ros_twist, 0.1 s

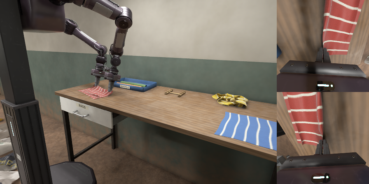R 394 -161 883, -26 6 -96, 93 -25 -27, 2. L 449 42 883, -26 7 -96, -93 25 27, 2. Base. Camera -428 -956 1202, 80 53 -28, 56 -83 0

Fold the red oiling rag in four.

right_twist: {linear: {x: 0.028, y: -0.014, z: -0.019}, angular: {x: 0.00, y: 0.00, z: 0.00}}
right_gripper: {position: 0.000}
left_twist: {linear: {x: 0.040, y: -0.019, z: -0.017}, angular: {x: 0.01, y: 0.04, z: 0.00}}
left_gripper: {position: 0.000}
cmd_vel: {linear: {x: 0.000, y: 0.000}, angular: {z: 0.00}}
